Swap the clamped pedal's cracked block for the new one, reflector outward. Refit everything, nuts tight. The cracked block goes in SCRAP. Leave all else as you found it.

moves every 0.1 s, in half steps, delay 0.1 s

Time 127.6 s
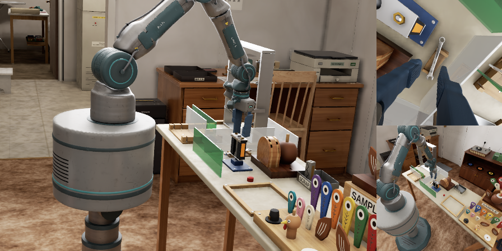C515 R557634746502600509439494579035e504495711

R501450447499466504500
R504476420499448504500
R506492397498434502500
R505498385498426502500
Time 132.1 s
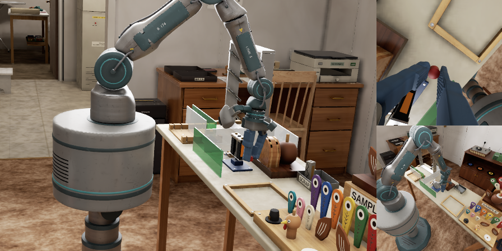C515 R560639683492599494419490442020e514497681

R482418561500516502500
R484438554500516502500
R486460552500514502500
R482470563502516500500
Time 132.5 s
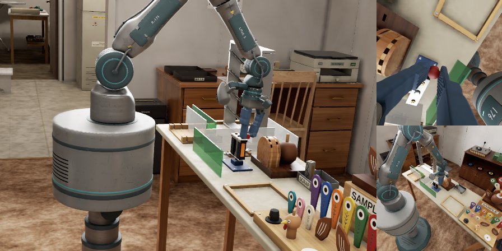C515 R557625694491599494413489451020e503487687

R479472576502520500500
R478486574500520500500
R482506561500516500500
R489522535502510500500
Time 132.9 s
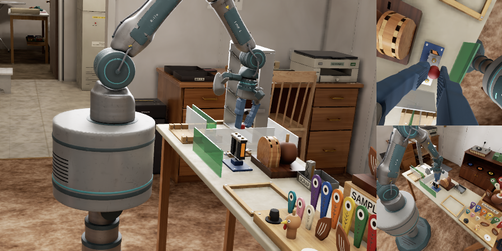C515 R553620709490599495407489464020e499485693

R495526513
R498518502
R498510500
hold
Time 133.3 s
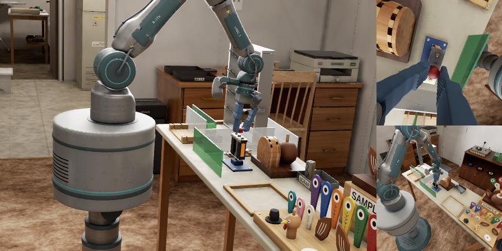C515 R552625714490599497406490468020e501488696

hold
hold
R498504498
R498510498
R498514498
